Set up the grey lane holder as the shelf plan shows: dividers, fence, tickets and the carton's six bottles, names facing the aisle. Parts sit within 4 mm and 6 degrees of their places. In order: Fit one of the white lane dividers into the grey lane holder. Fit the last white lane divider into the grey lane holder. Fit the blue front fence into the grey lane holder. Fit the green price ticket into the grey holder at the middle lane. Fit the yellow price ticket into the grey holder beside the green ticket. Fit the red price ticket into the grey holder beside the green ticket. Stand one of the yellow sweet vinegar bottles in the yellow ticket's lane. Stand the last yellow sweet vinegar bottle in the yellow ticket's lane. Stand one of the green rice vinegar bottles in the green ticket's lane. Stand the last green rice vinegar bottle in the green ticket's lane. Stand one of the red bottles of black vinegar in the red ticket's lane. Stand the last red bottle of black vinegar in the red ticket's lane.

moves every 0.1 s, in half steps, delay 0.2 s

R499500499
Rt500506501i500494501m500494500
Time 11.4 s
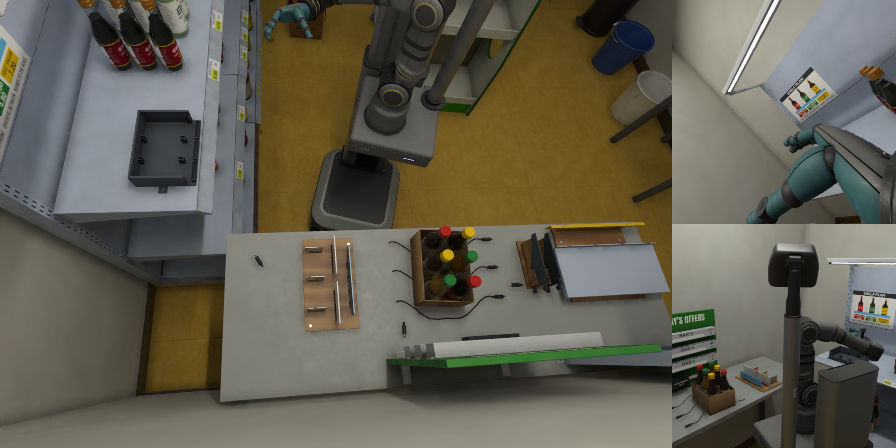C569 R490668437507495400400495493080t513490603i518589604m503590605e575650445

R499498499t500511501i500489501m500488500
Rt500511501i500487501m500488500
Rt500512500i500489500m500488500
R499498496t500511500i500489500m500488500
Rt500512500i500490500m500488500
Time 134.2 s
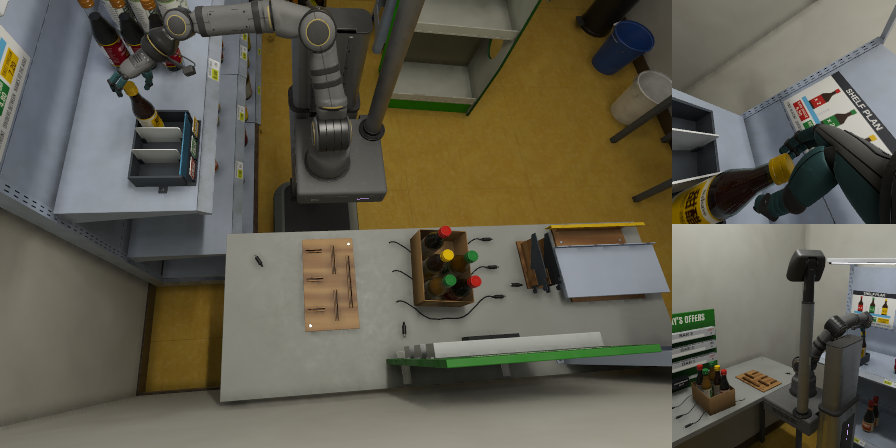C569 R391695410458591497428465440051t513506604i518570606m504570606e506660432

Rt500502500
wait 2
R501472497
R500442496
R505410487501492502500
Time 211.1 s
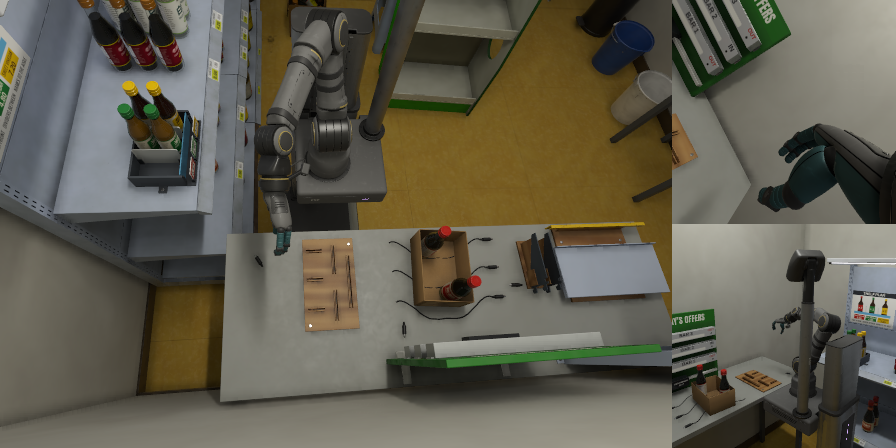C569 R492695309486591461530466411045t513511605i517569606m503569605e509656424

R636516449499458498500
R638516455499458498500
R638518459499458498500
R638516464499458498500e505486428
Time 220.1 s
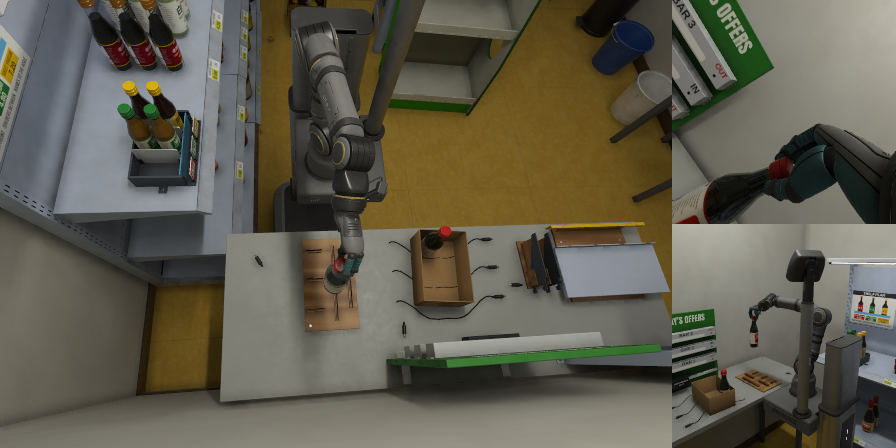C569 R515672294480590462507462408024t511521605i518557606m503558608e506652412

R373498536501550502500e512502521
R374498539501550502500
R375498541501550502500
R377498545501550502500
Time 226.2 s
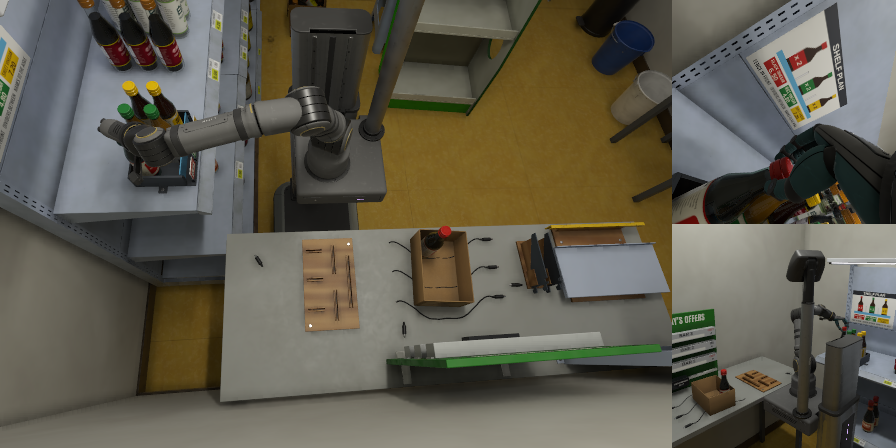C569 R392695374476589539416461537024t511521605i518557606m503558608e502658371

hold
R502500499
hold
hold
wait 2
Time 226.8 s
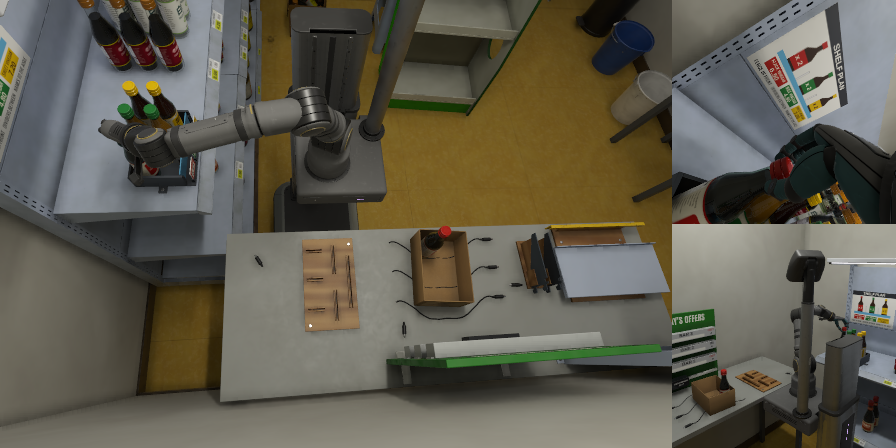C569 R392695374476589539416461537024t511521605i518557606m503558608e502658371

R500498500
R500496500
R502494499
R502492499500502500500
hold
R503494501
hold
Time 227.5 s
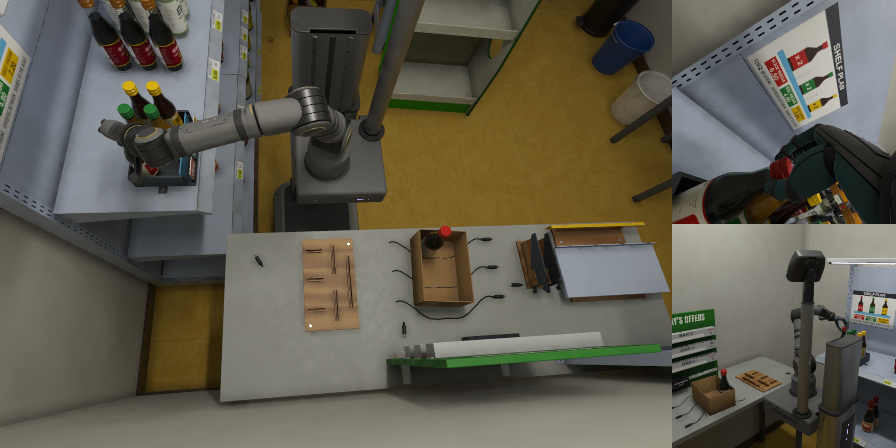C569 R392694374477589539416461537024t511521605i518557606m503558608e502658371

R503498501500502500500
hold
R502500499
hold
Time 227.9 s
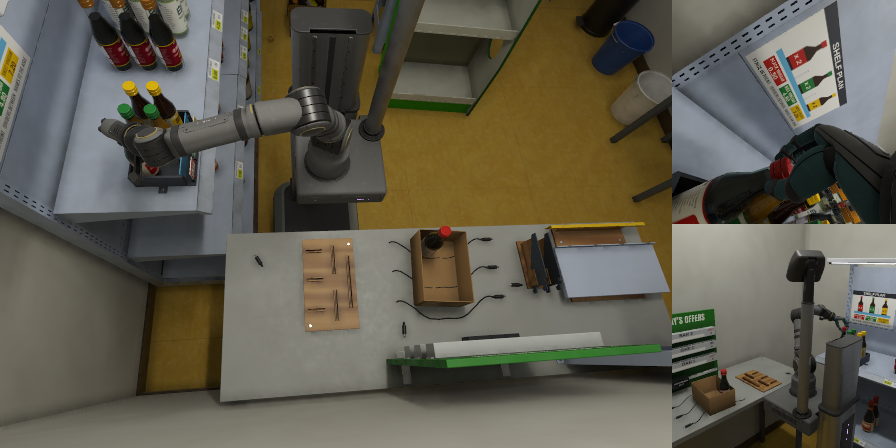C569 R392694375477589540416461538024t511521605i518557606m503558608e502658371

hold
R501498497
hold
hold
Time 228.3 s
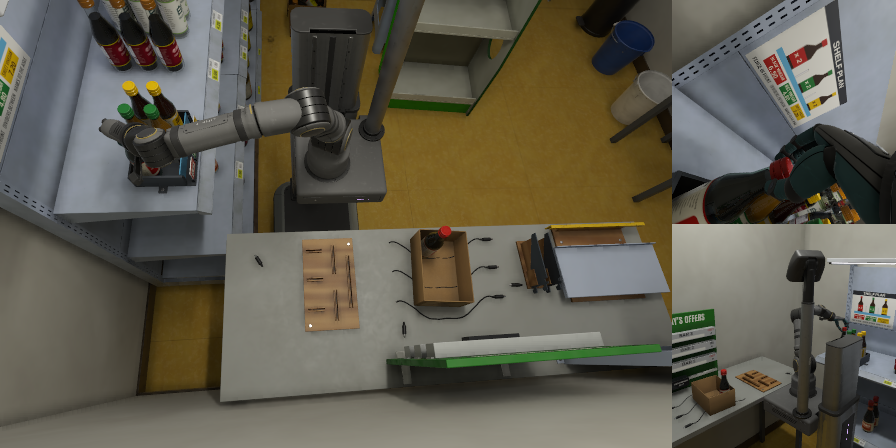C569 R392695375477589540416461538024t511521605i518557606m502558608e502658371

R502500499
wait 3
Rt502492500i500507500m500506500
Rt504479499i500511500m500512500
Rt507478499i499512500m500512500
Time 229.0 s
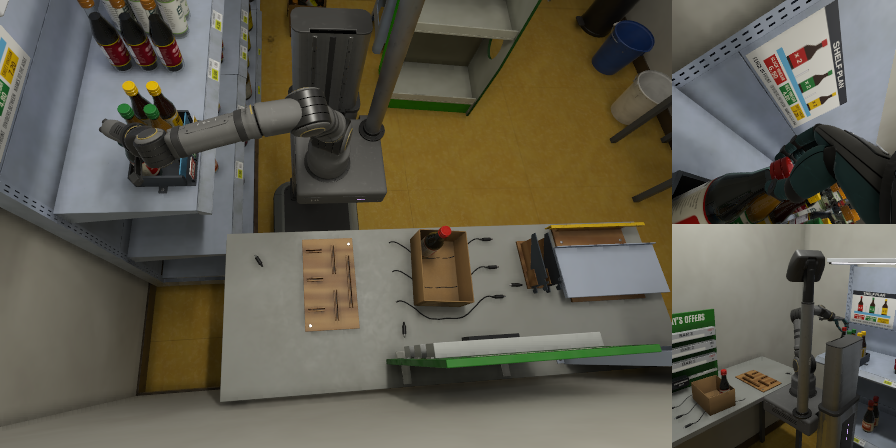C569 R392695375477589540416461538026t511520605i518558606m502560608e502658371

R500502500t503485499i500510500m500509500
Rt499497499i500503500m500501499
Rt496505499i501499499m501498498
Rt497507500
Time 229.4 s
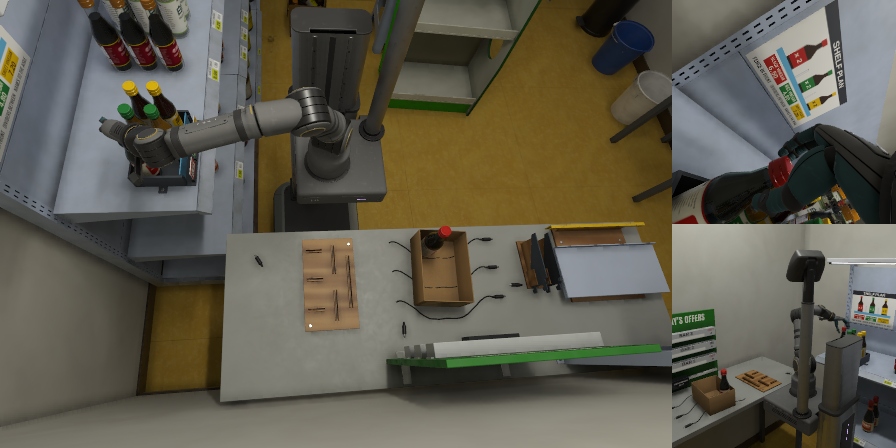C569 R392695375477589540416461538057t516501605i517570606m502571608e502658371

hold
Rt499504500
hold
Rt500501500
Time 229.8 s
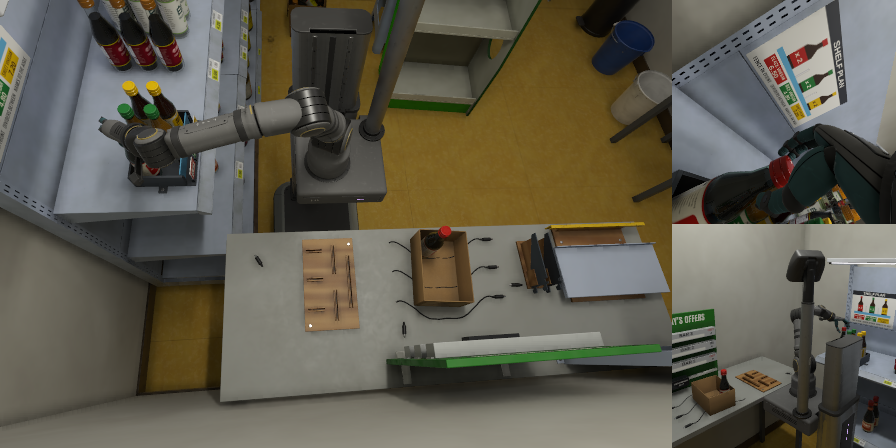C569 R392695375477589540416461538047t513509604i518568605m503568606e502658371

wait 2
R499470498
R502444495
R516424479500496500500
R535428458500490500500
R561452433500482500500
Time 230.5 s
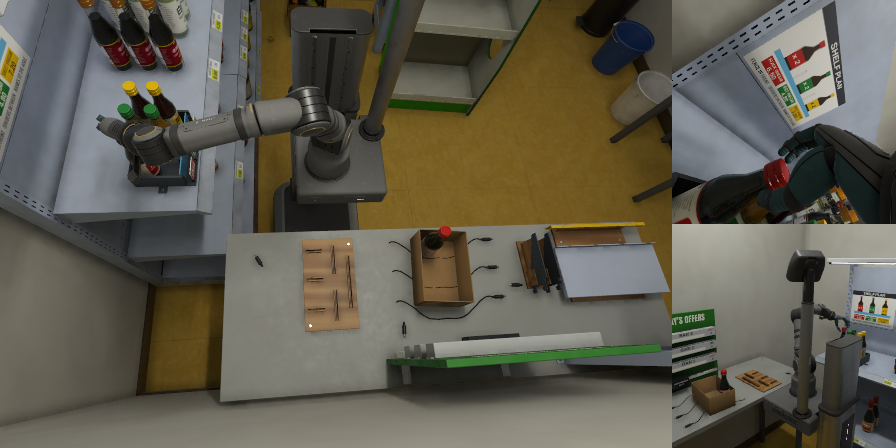C569 R393688374477589540416461538047t513508604i518568605m503568606e502658372

R580480414500478500500
R594504405500476500500
R600514404499474498500
R605518406499474498500
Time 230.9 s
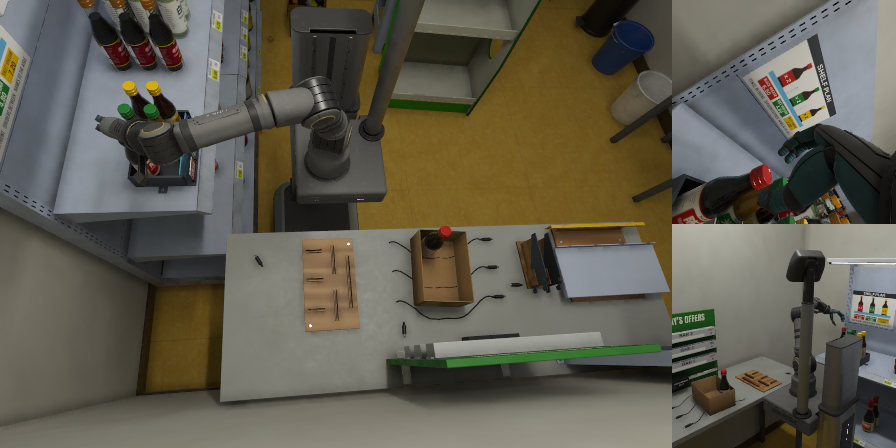C569 R402683363473589537413461530047t513508604i518568605m503568606e509654378

R610518411499474498500
R613518413499474498500
R613518418499476498500
R618518422499476498500
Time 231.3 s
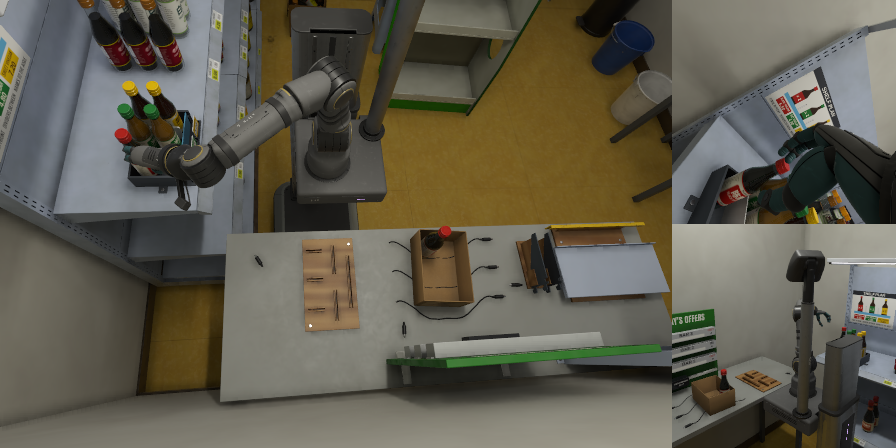C569 R422686346467589532409461515047t513508604i518568605m503568606e514651388

R620518426499476498500
R622518431499476498500
R625516437501476497500
R627516440501476497500
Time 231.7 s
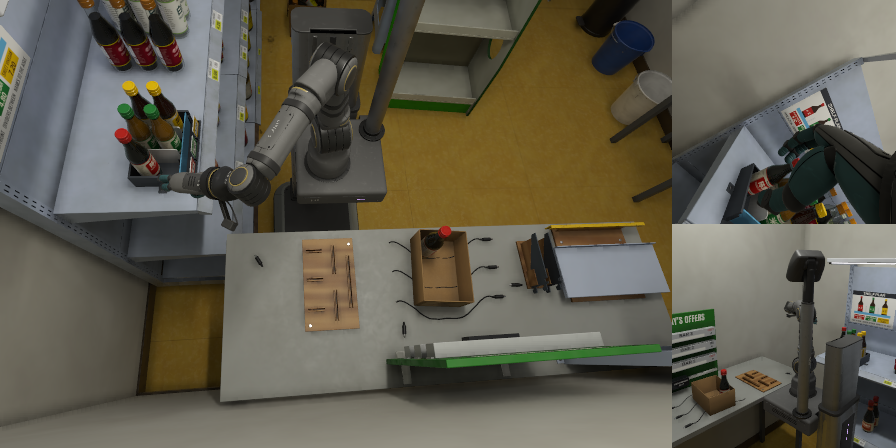C569 R441689334464589526408462502047t513508604i518568605m503568606e514650395

R628516444501476497500
R631518449499476498500
R633518453499476498500
R635518456499474498500
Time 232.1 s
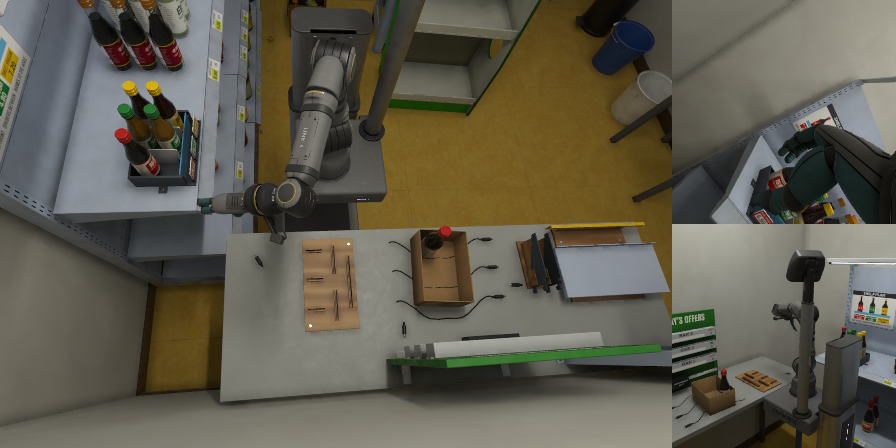C569 R460691325461590522408462491047t513508604i518568605m503568606e515650397

R635518461501474497500
R635518467501476497500
R637518471501476497500
R637518475499476498500
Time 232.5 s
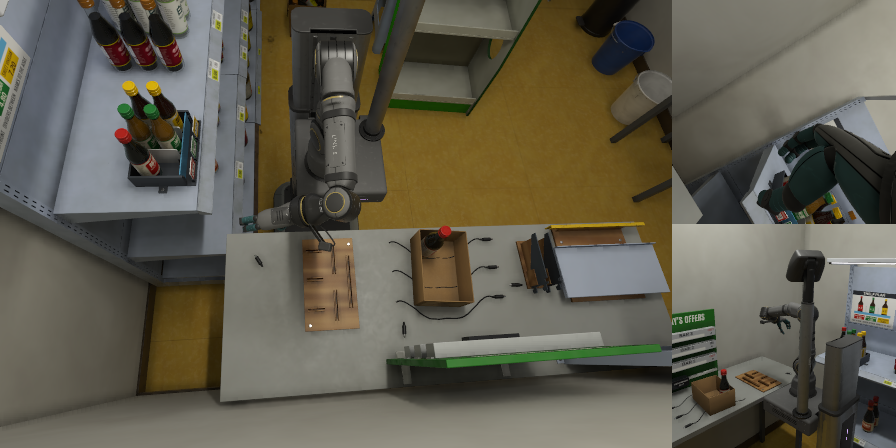C569 R482694318459590516410463477047t513508604i518568605m503568606e517650396

R639518479499476498500
R638518486499476498500
R640518490501474497500
R640518494501474497500
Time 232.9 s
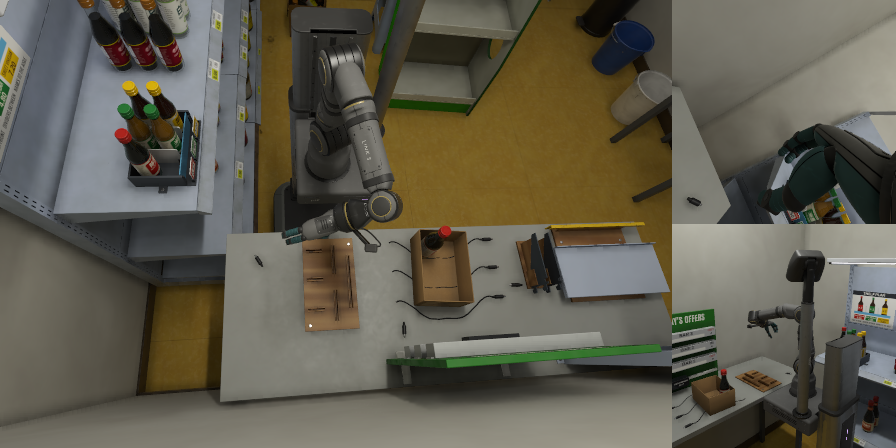C569 R505697314458590510414463465047t513508604i518568605m503568606e521650393

R640518499501474497500
R638518504501474497500
R638518508501474497500
R638518513501474497500
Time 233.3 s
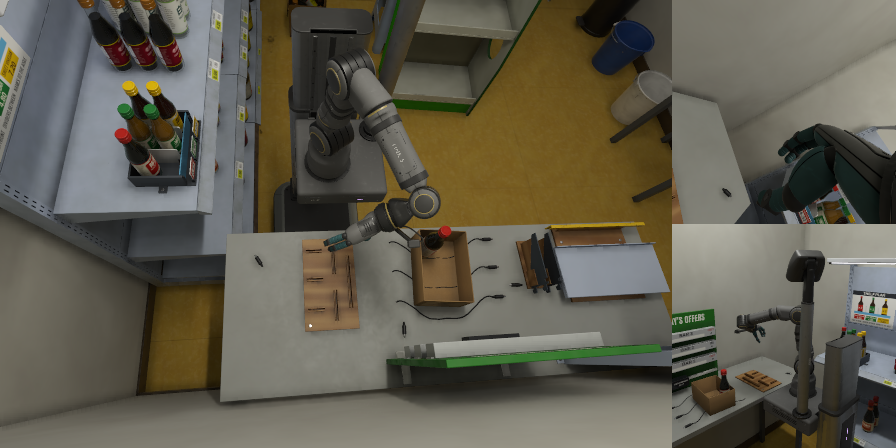C569 R528700313457590504419464453047t513508604i518568605m503568606e526651389

R638518517499474498500
R638520522501474497500
R636520527501472497500
R634520532501472497500
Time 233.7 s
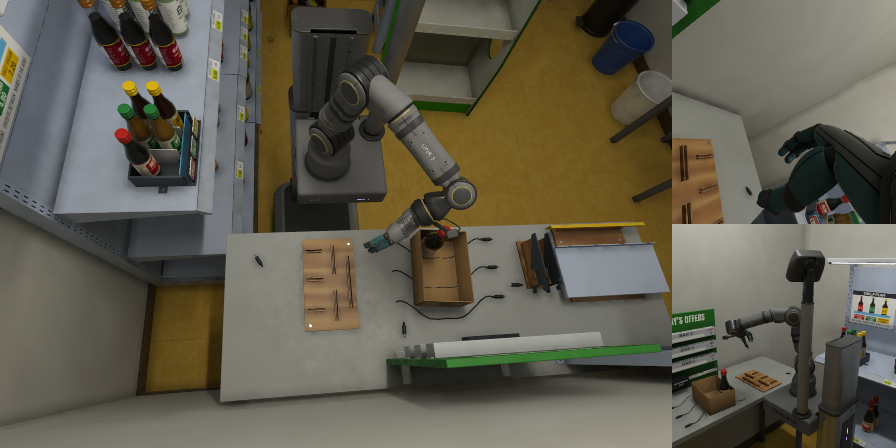C569 R554703315458591497428465440047t513508604i518568605m503568606e534653386

R632520538501472497500
R630520543501472497500
R628524547501472497500
R619530548501472497500
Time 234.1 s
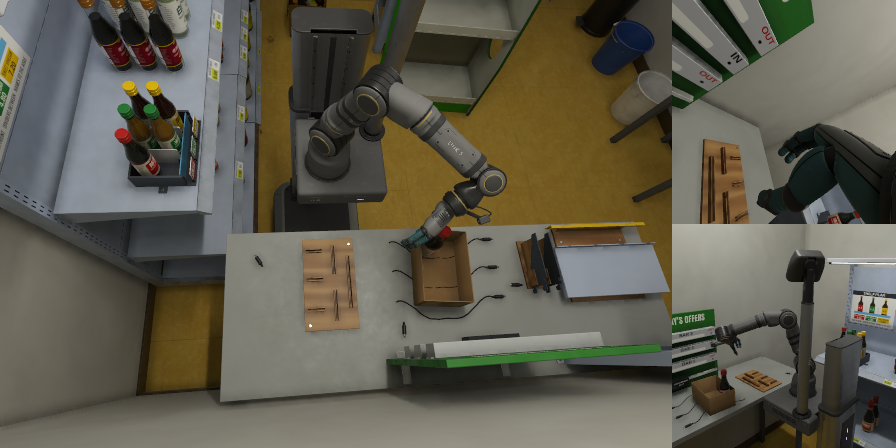C569 R574706320460591491437466430047t513508604i518568605m503568606e543656383

R608538547499474498500
R581546538499478498500
R553550527501484497500
R527536514
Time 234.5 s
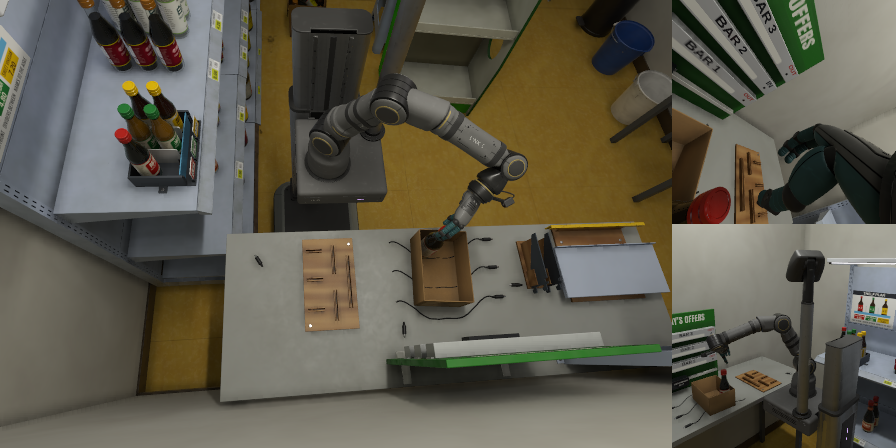C569 R596713329463591485449466421047t513508604i518568605m503568606e552660383

hold
R503506501
hold
hold
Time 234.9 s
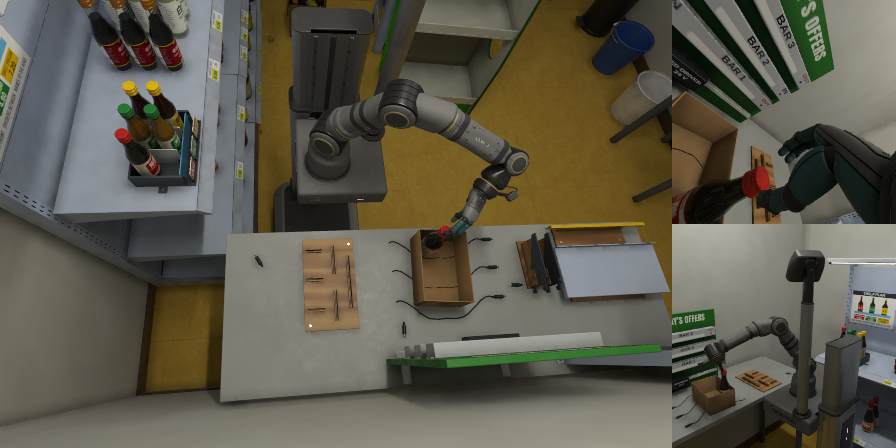C569 R599717331464592484452467419047t513508604i518568605m503568606e554662383

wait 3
R495498498
hold
hold
R496500497
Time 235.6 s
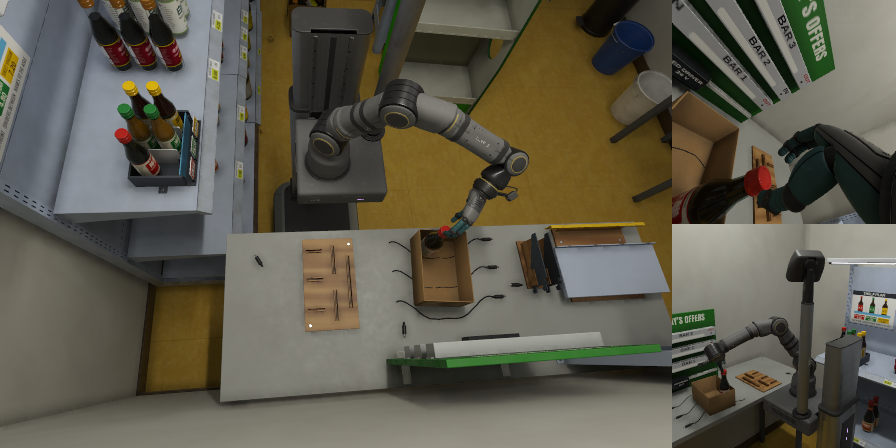C569 R599717331464592484452467419047t513508604i518568605m503568606e554662383

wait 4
R497498499
hold
hold
R497516499
R498534496498500501500e511506504
R498546496
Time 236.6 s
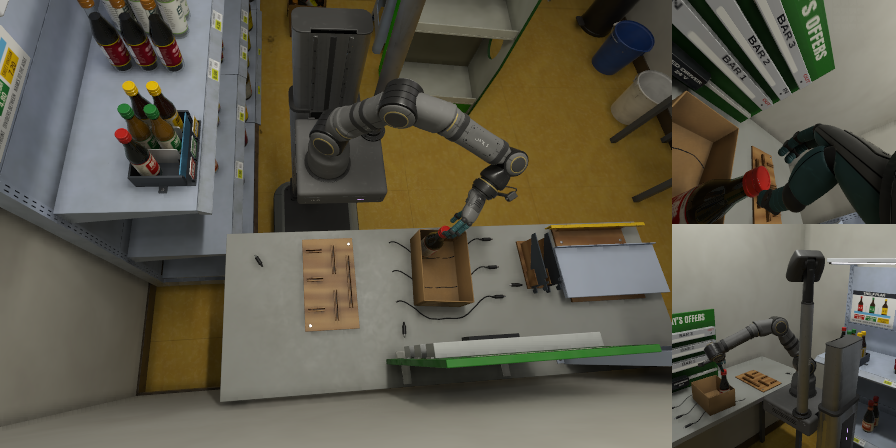C569 R599718331464592484452467419047t513508604i518568605m503568606e553662383

R499544498
R497536499
R497528499
R497518499
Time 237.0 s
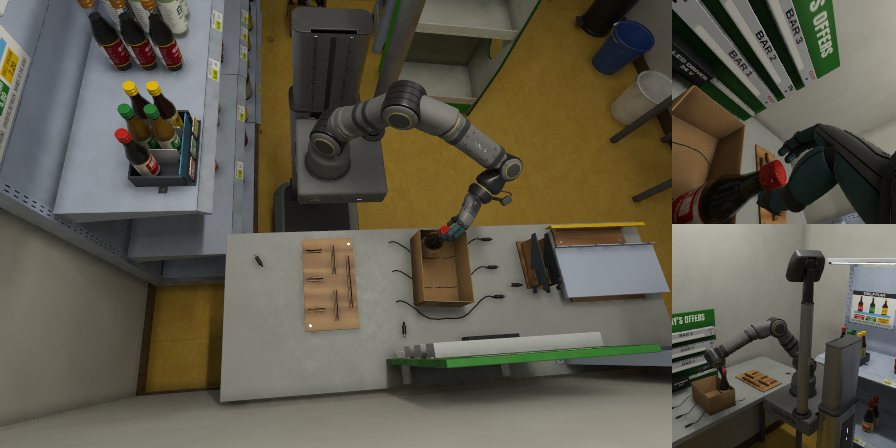C569 R599725330464592483452466419047t513508604i518568605m503568606e556663383

hold
hold
hold
hold
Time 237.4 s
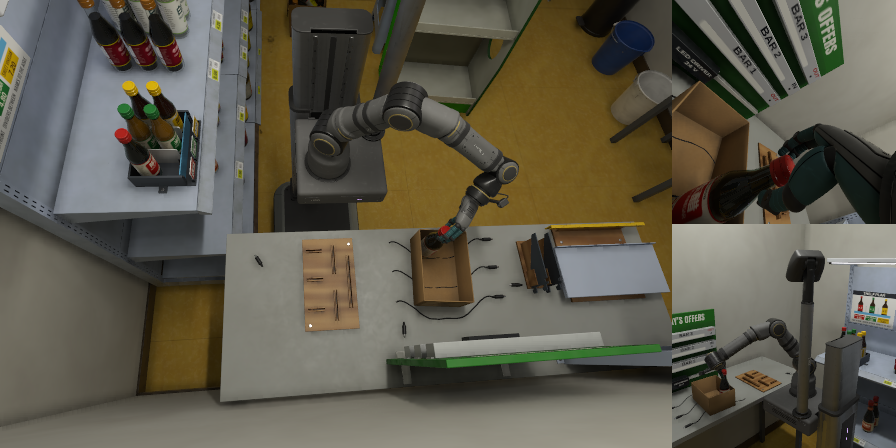C569 R599728330464592483452466419047t513508604i518568605m503568606e556664382

Rt500515500i500490500m500488499
Rt500516500i500490501m500488500
Ri500490500m500489499
R499500498i500493500m500492500
Rt500507499i499494499m500488498
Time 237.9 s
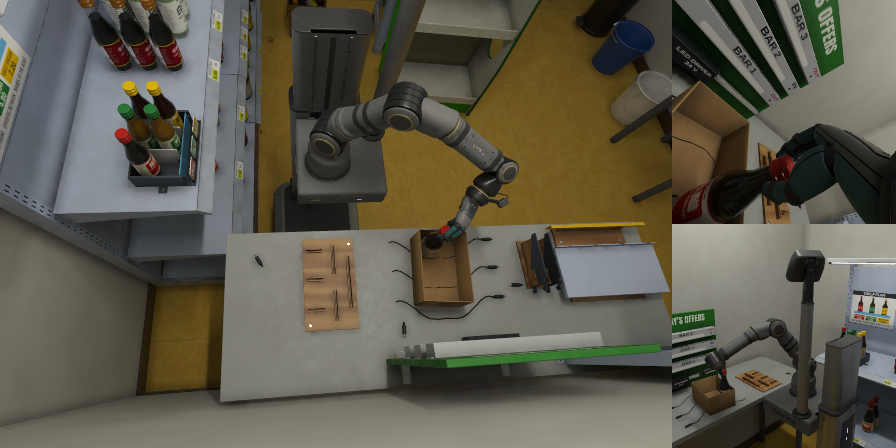C569 R599727330464592483452466419026t513520605i518559606m503559606e556663382

Rt500511499i499491499
Rt501515498i499489498
Rt501519496i499488497
Rt502520495i499488496
Ri500489496
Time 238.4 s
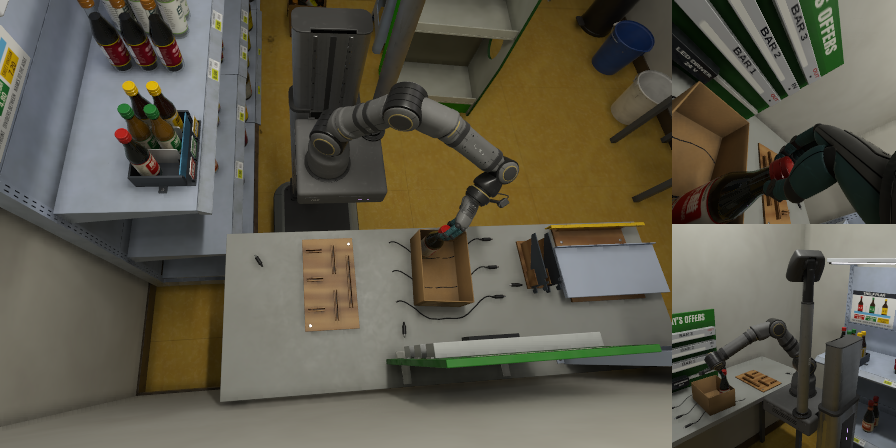C569 R599727330464592483452466419023t512521606i518555606m503557607e556664382

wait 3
Re503498510
Re504498518
R497500499
R497496499500498500500
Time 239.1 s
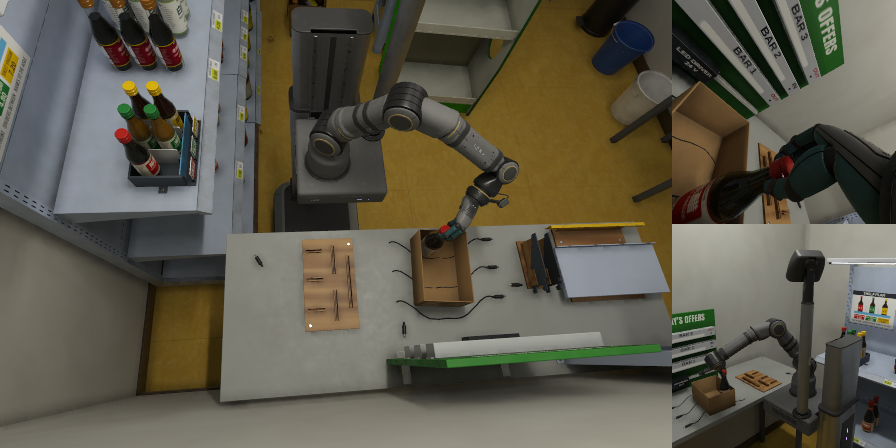C569 R599727330464592483452466419023t512521606i518555606m503557607e557663383

R497488499
R497476499500494500500
R497456499499490498500
R497436499499486498500
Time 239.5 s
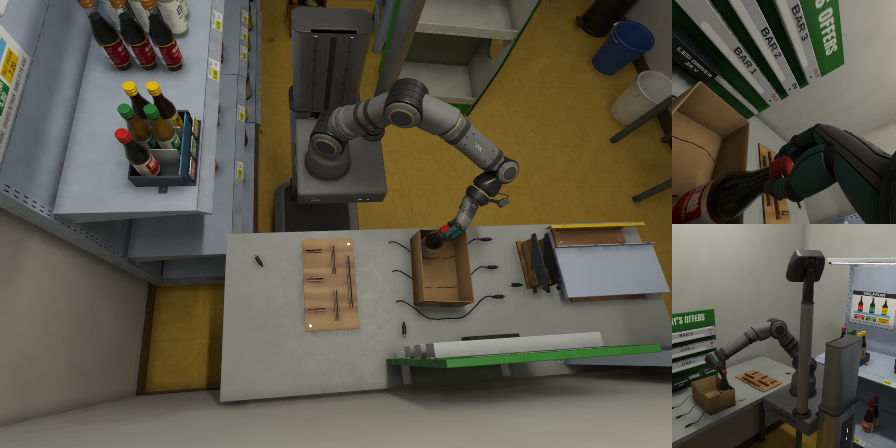C569 R599727330464592483453466418023t513520606i518555606m503557607e556663385

R498410501500480500500
R497390499500476500500
R492376497500472500500
R486368494500470500500
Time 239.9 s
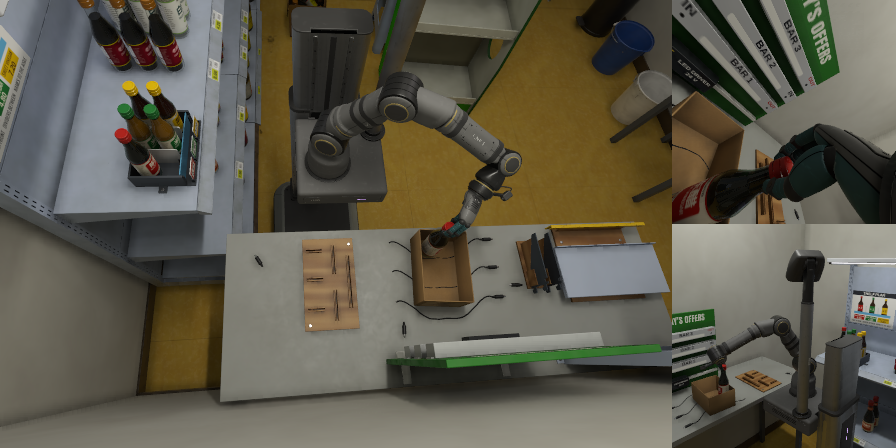C569 R599716330466592480460466415023t513520606i518555606m503556607e550658387

R478366486500470500500
R467370478498472501500
R451382468498478501500
R435396458499482503500
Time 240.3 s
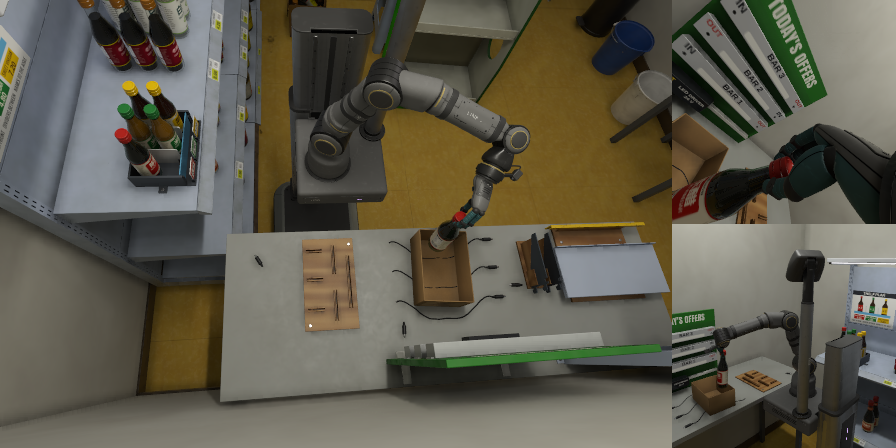C569 R597693328470592474477467409023t514520606i518555606m503556607e539653391

R419416448501488502500
R403434443
R391452440500496500500
R380468441
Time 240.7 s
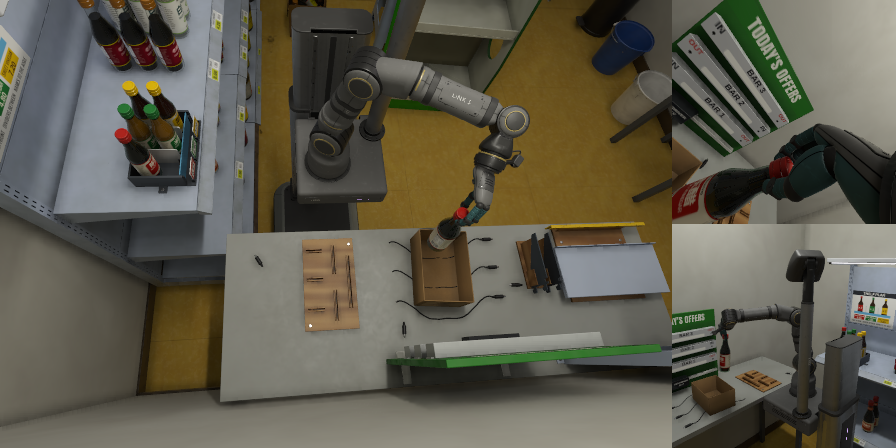C569 R585678321472592472485467407023t514520606i518555606m503556607e529650394

R372480443
R367488447
R364492453498502501500
R362494459
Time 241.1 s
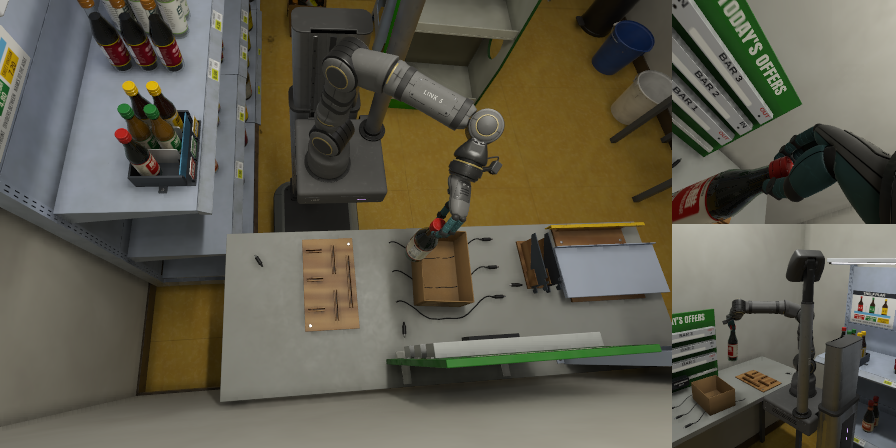C569 R565674311472592471486467407023t514520606i518555606m503556607e518649398

R359496467
R358496474501502502500e442512535
R357496481
R358496487
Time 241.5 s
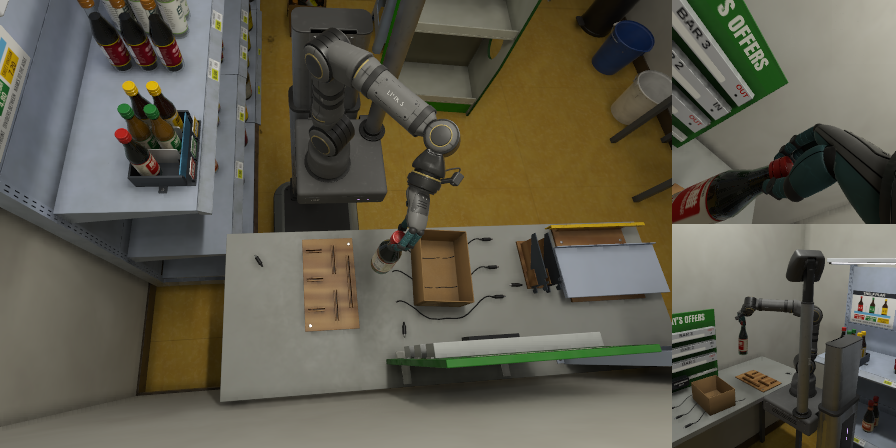C569 R542674305471591471485466407023t514520606i518555606m503556607e508651405

R357498494
R356498501
R357496508e450526542
R356496515500502500500e450530542
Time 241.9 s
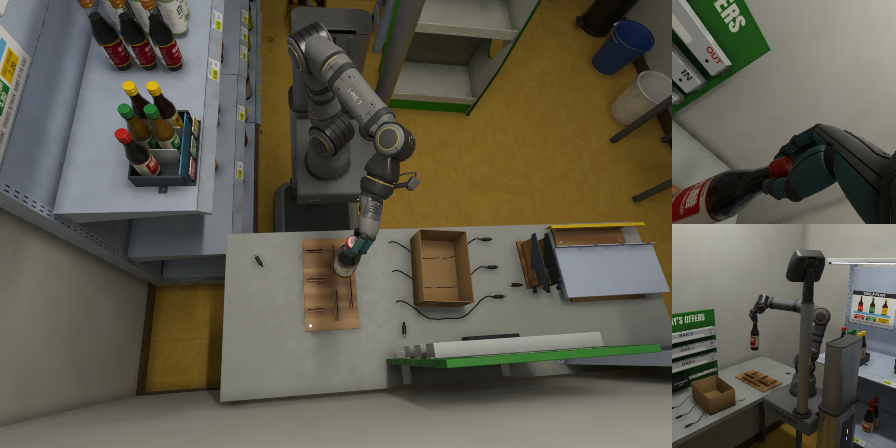C569 R521674304471591472485466407023t514520606i518555606m503556607e500654412

R357496521e450534542
R358498529e454536543
R362496536501502502500e455540544
R365498542e457542543
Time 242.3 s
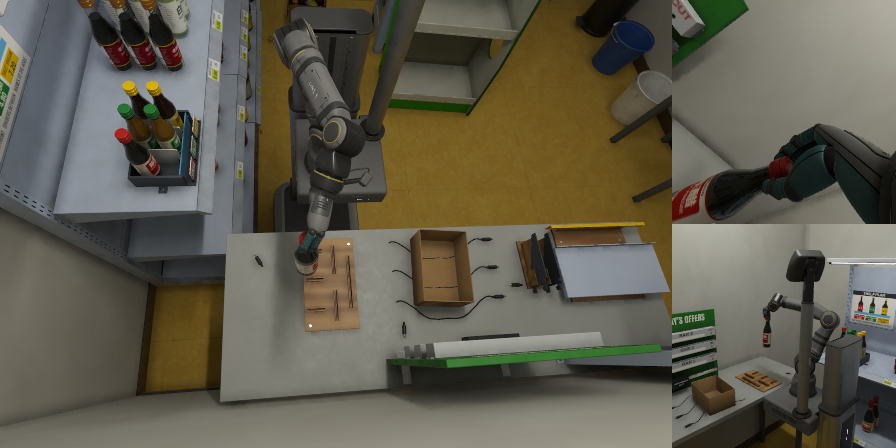C569 R494674307471591472484466407023t514520606i518555606m503556607e491659419

R367496547e456548542
R368496553e445560538
R372496561e444568536
R374498566501502502500e445572534
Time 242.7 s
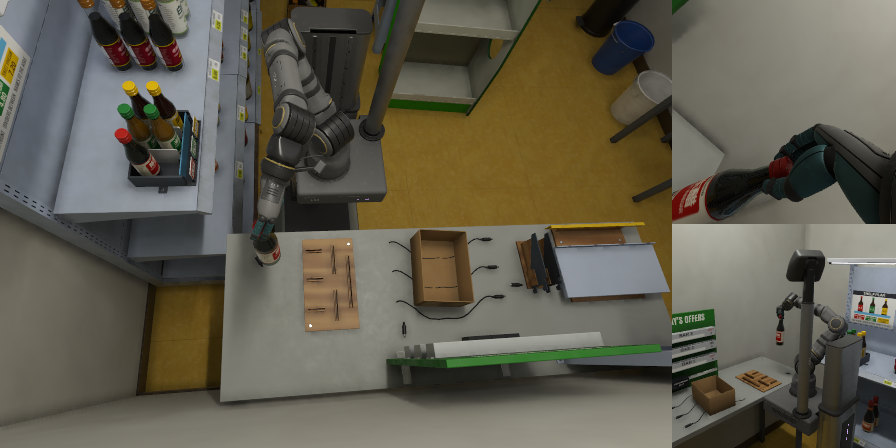C569 R472673314470591472484466407023t514520606i518555606m503556607e484667426

R379498571e457568535
R382498578e470562535
R387498584500502500500e480556536
R391498591e488552535
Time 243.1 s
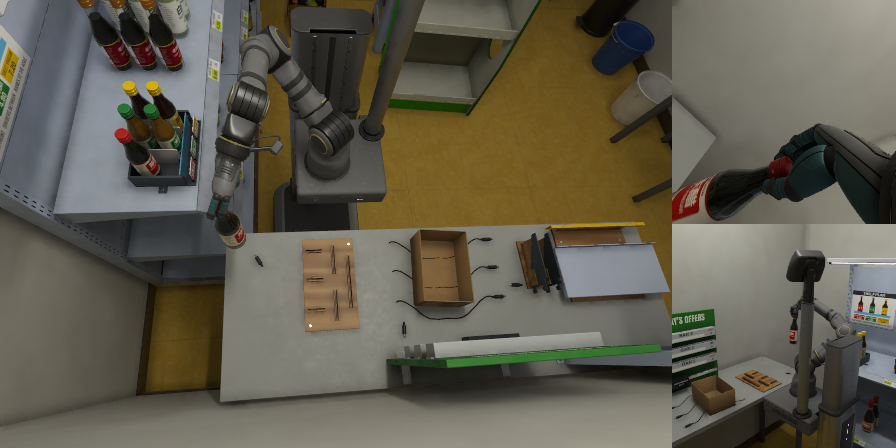C569 R451673326469591472484466407023t514520606i518555606m503556607e476679431

R397496595500502500500e491548531
R400496600501502502500e495542527
R406498604e496540524
R411498606501502502500e494542521
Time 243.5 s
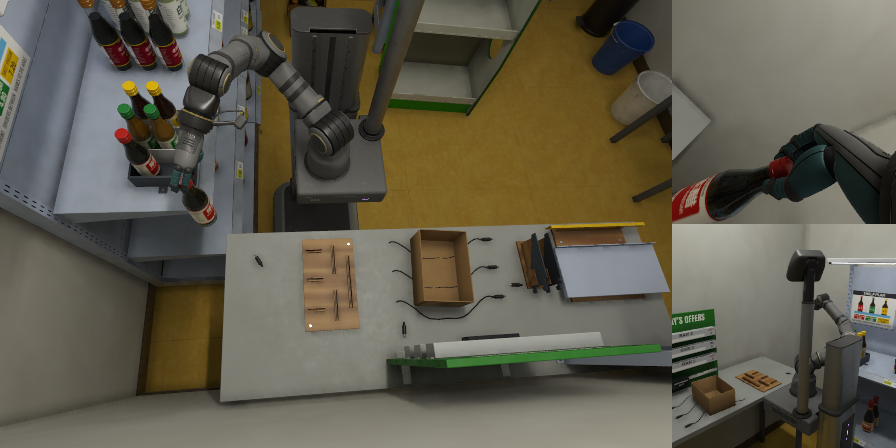C569 R433673342469591472483466408023t514520606i518555606m503556607e474687437

R419500607e492542515
R427500605e489542510
R437504600e493534508
R449506587e497526508
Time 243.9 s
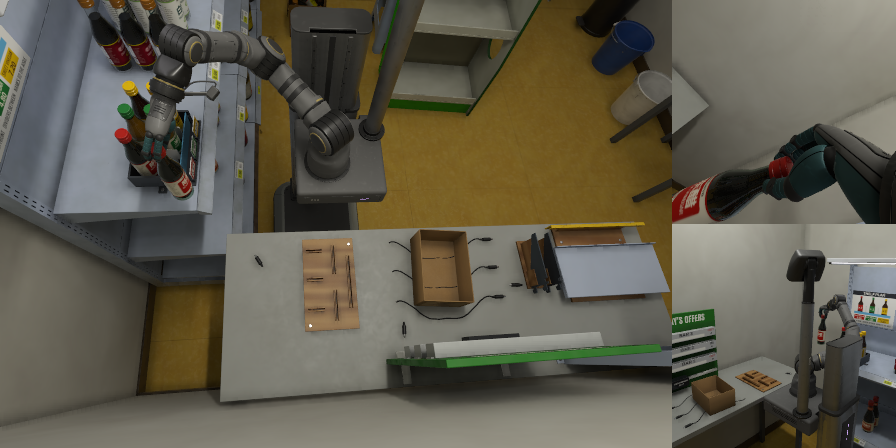C569 R419674360469591472483465408023t514520606i518555606m503556607e472694439

R461506570e495522503
R472506552
R481504534
R490502520501500502500
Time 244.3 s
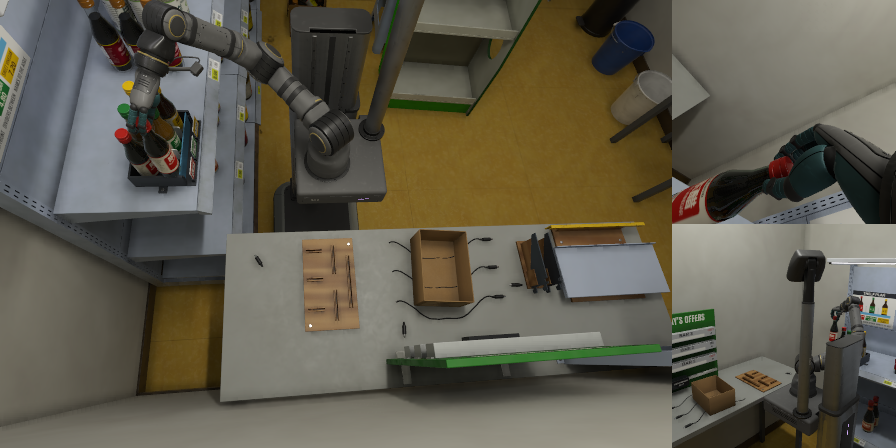C569 R412675372468591472483465408023t514520606i518555606m503556607e471699440

R496498511
hold
hold
hold
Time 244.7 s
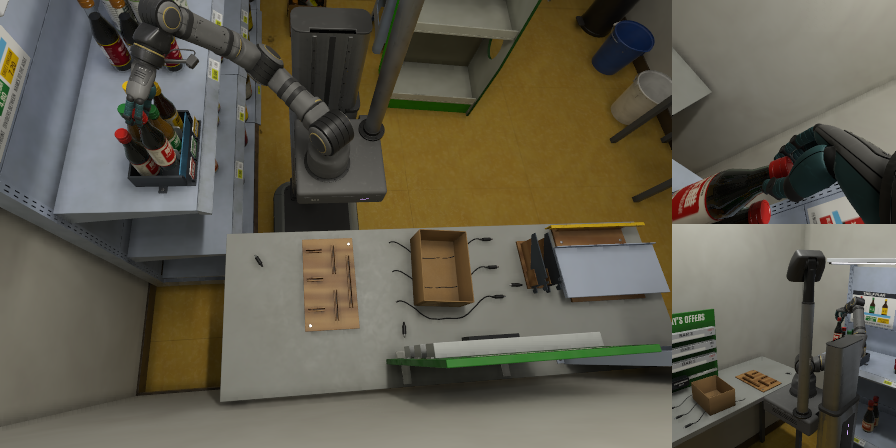C569 R410676376468591472483466408023t514520606i518555606m503556607e471700441

hold
hold
R504498498
R505498497
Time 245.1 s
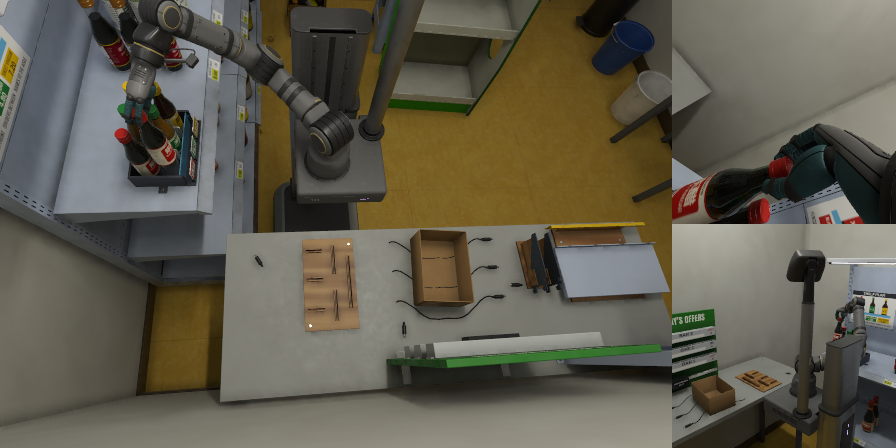C569 R410676376468591472483466408023t514520606i518555606m503556607e471699441

hold
hold
hold
hold
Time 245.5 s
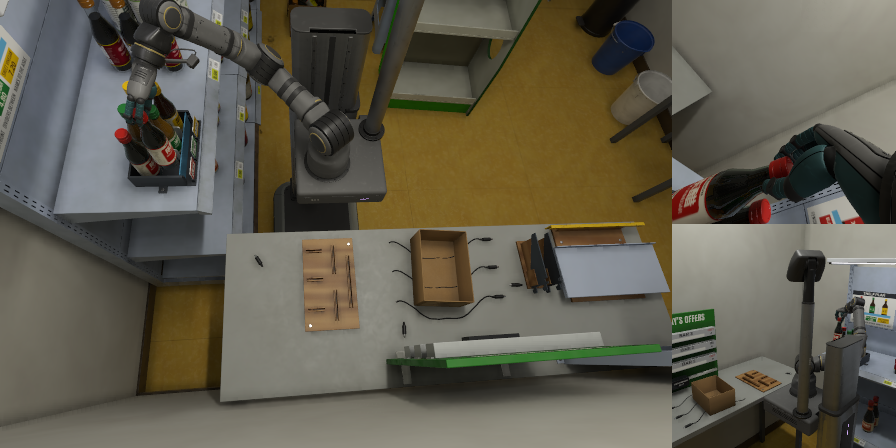C569 R410676376468591472483466408023t514520606i518555606m503556607e472700441

hold
hold
hold
hold
